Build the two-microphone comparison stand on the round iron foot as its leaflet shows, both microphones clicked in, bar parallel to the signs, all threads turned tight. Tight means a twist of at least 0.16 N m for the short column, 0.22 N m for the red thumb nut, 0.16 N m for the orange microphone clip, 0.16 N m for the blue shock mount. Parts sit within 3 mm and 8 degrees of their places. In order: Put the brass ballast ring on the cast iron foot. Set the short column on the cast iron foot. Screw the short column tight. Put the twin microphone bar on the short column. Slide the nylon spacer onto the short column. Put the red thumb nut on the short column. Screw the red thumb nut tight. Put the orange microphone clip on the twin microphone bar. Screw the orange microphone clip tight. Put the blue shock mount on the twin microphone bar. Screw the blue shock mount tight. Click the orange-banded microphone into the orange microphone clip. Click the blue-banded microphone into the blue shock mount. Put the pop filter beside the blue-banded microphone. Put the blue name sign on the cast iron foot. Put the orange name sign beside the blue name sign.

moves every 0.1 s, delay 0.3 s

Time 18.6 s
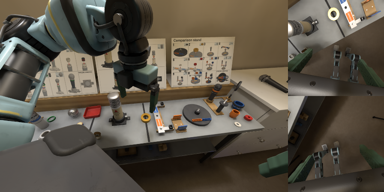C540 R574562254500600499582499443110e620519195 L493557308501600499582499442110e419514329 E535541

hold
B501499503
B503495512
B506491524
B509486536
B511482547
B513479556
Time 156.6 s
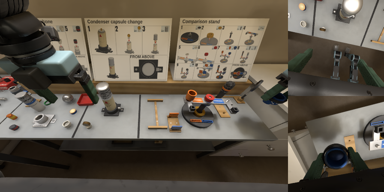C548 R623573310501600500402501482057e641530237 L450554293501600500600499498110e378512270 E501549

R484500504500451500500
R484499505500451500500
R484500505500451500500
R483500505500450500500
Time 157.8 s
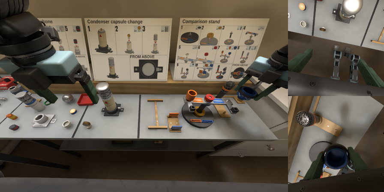C548 R602572316500600499572499430057e637527248 L451554293501600499600499498110e378512270 E501549

R488503504500462500500
R492506503500474500500
R495506501500486500500
hold
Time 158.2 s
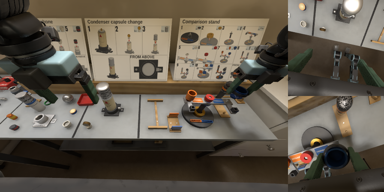C548 R595573318501600499600499499057e634526254 L451554293501600500600499498110e378512270 E501549

R500500500500499500500
hold
hold
R501503498
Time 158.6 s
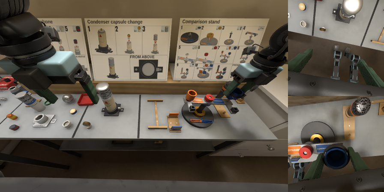C548 R593575319501600499599500512057e634527255 L450554293501600499600499498110e378512270 E501549

R501505497
R501505498
R500503499
R500504500
R500506500
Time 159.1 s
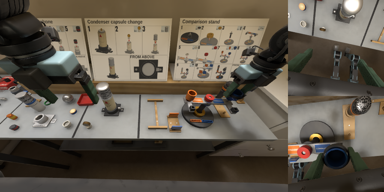C548 R594576318501600499599500512057e634528254 L450554293501600500600499498110e377512270 E501549

R500507500
R500506500
R500504500
hold
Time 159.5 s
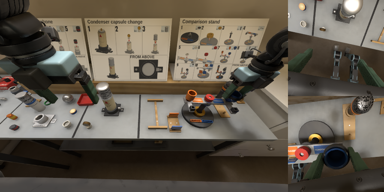C548 R594578318501600499599500512057e634528254 L450554293501600500600499498110e378512270 E501549

hold
R501502500500524500504
R501503500500547500500e500498499
R501503500500555501500
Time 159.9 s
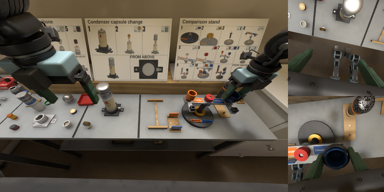C548 R594579318501600499599499512057e634529254 L451554293501600500600499498110e378512270 E501549

R501503500500556500500
R501502500500556500500e500497499
R500503500500556501500
R500503500500556500500
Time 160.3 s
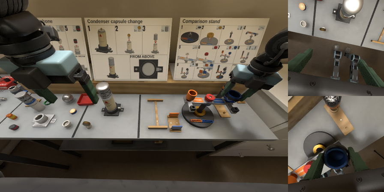C548 R594579318501600499580498440057e634528254 L450554293501600500600499498110e378512270 E501549

R500502499501556500500e501499498
R500503499501556500500
R500503500500556500500
R500503500501556500500e500498499
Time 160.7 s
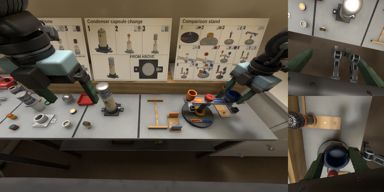C548 R594579317501600499509499400057e634527253 L451554293501600500600499498110e378512270 E501549

R500502500501555500500
R500503500500556500500
R499502500500557500500e500497499
R499502500500556499500
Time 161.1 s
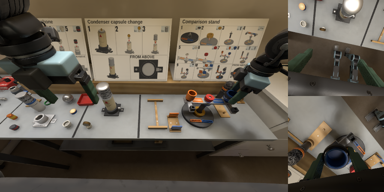C548 R594579317501600499439499420057e634526253 L451554293501600499600499498110e378512270 E501549

R499503501500555499500
R500503501500556500500
R500503501500556500500e499496500
R500502501500556499500
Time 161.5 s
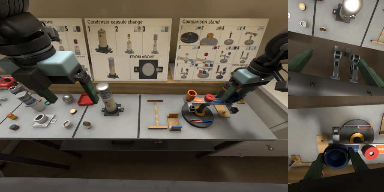C548 R593579317500600499400500493057e634525253 L450554293501600500600499498110e378512270 E501549

R500502501500556499500
R500503501500556500500
R500503501500555500500e499498501
R500502501500556500500
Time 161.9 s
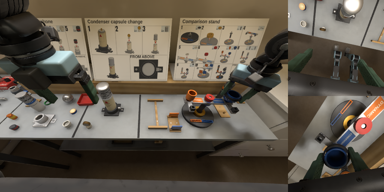C548 R593579317500600499437501577057e634524253 L450554293501600500600499498110e378512270 E501549

R500502501500556500500
R501502501500556500500e498497502
R501502501500552500500
R501502501500533500500
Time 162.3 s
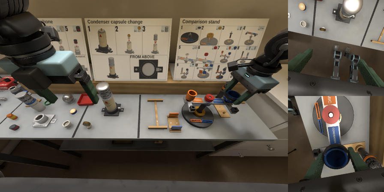C548 R593579317501600500505500600057e634524253 L451554293501600500600499498110e378512270 E501549

R500502501500512500500
hold
hold
R500503500500500500513
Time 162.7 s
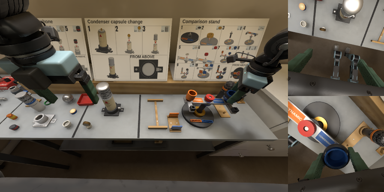C548 R593579318501600500560500580057e634523253 L451554293501600500600499498110e378512270 E501549

hold
hold
hold
R501499500500496500500
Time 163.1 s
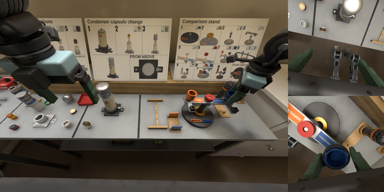C548 R593580317501600499561500579070e634523253 L450554293501600499600499498110e378512270 E501549

R500499500500476500500
R500500500500454500500e500500500
R500500499500443500500
R500499499500441500500
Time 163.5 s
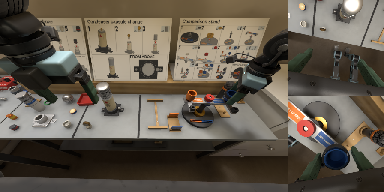C548 R593580318501600499548500588070e634524253 L450554293501600500600499498110e378512270 E501549

R500500499500442500500e501502499
R500500500500442500500
R500500500500442500500
R501500500500443500500e500500500
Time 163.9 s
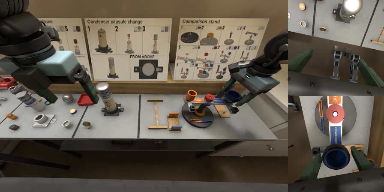C548 R593580317501600499473501596070e634524253 L450554293501600500600499498110e378512270 E501549

R501500500500442500500
R500499500500442500500
R501500500500442500500
R501500500501441500500e500501500
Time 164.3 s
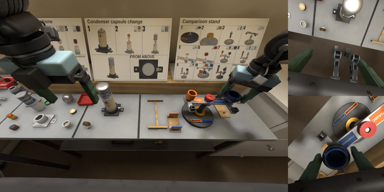C548 R593580317500600499405501530070e634525253 L450554293501600500600499498110e378512270 E501549

R500500500500442500500
R499499500500442500500
R500500501500442500500e500500500
R501500501500442500500
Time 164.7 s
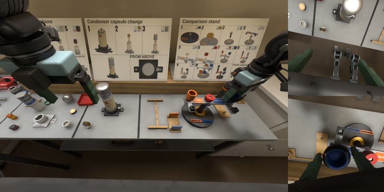C548 R594579317501600499416500445070e634526253 L450554293501600499600499498110e378512270 E501549

R500500500500442500500
R500500500500442500500
R500500500500442500500e500500500
R500500500500442500500
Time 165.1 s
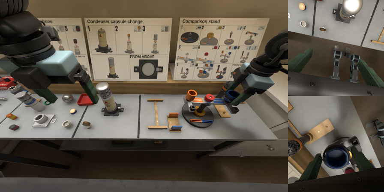C548 R594579317501600499490499400070e634527253 L450554293501600500600499498110e378512270 E501549

R499500500500442500500
R500500500500443500500e500501500
R500500500500442500500
R500500500500442500500
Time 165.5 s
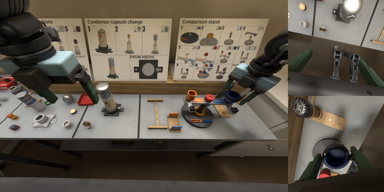C548 R594580317501600499571499429070e634528253 L451554293501600500600499498110e378512270 E501549

R500500500500441500500e500501500
R500499500500445500495
R500499500500466500500
R500500500
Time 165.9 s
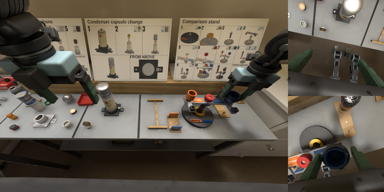C548 R594579317500600499599500510070e635528253 L450554293501600500600499498110e378512270 E501549

R500500500500499500495
hold
R500500500500500500495
hold
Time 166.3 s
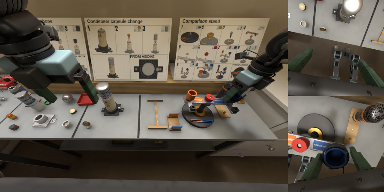C548 R594579317500600499592500540060e635529253 L450554293501600500600499498110e378512270 E501549

R501500500500500500495
hold
R500500500500501499495
R500500500500505499500
R501501500500525500500
R501501500500546500500e500497499
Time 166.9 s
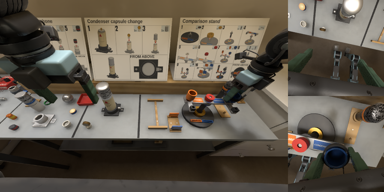C548 R593579317500600499592500540058e635528253 L451554293501600500600499498110e378512270 E501549

R501500500500555500500
R500500500500558500500
R500500500500558500500e499498501
R500500500500558500500
